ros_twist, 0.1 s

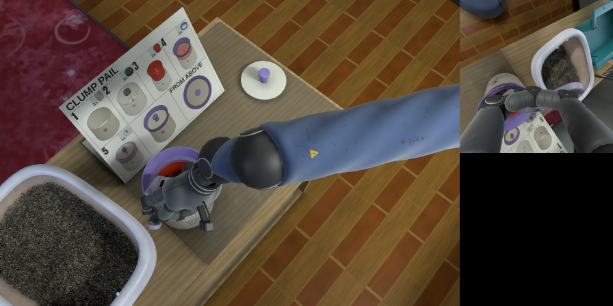R 712 -91 293, 21 38 -90, 35 83 44, 0, tips 0 -1 164, 15 -26 118, -15 33 179. Base. Camera 444 -28 1173, 30 -26 -92, -65 -76 0

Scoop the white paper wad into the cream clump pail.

twist: {linear: {x: 0.030, y: -0.043, z: 0.060}, angular: {x: 0.49, y: 0.43, z: 0.03}}
gripper: {position: 0.000}
thumb: {thumb_x: 0.000, thumb_y: 0.000, thumb_z: 0.000}
index: {index_x: 0.000, index_y: 0.000, index_z: 0.000}
middle: {middle_x: 0.000, middle_y: 0.000, middle_z: 0.000}
cmd_vel: {linear: {x: 0.000, y: 0.000}, angular: {z: 0.00}}
